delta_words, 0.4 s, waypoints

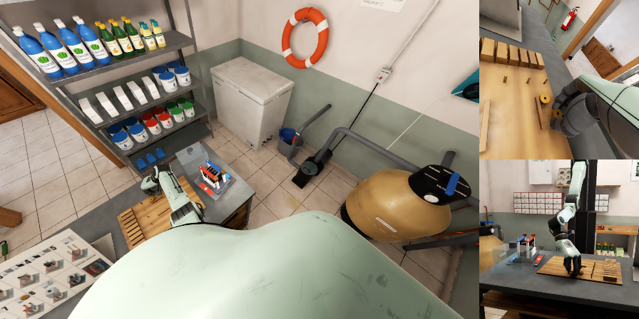R -508 913 399, 0 100 0, -100 0 6, 17, tips 20 37 148, 31 74 150, 9 73 150, -13 49 74. Base. Camera 940, 0 82 58, 100 0 0

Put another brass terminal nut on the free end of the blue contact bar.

R right 5 up 26 away 3 close 15t501507498i500496499m499496498r500501496 B500500500
